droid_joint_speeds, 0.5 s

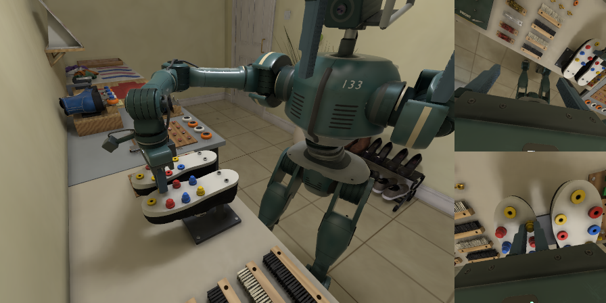R joints 95 39 -92 86 -85 92 62, 523 -205 170, 0 1 -100, -27 -96 -1, 15. L joints 148 15 -130 59 -34 105 -148, 470 152 481, 0 0 -100, 0 -100 0, 110. Torso joints 368. Base. Camera 728 203 527, -63 -58 -52, -68 74 1

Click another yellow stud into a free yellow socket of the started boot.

[0.01, 0.00, 0.00, 0.00, 0.01, 0.01, 0.00, 0.77, 0.00, 0.00, 0.00, 0.00, 0.00, 0.00, 0.00, 0.00, 0.001, 0.000, 0.000, 0.000]
